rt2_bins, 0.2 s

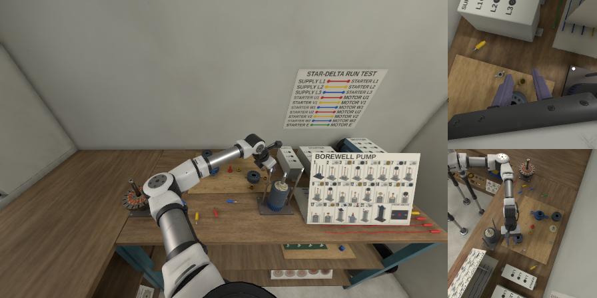R 839 -71 109, 39 -41 -82, -74 -68 -1, 35. Base. Camera 255 21 624, 78 19 -59, 24 -97 0

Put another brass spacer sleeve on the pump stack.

0 134 131 99 128 129 110 174 128 128 128
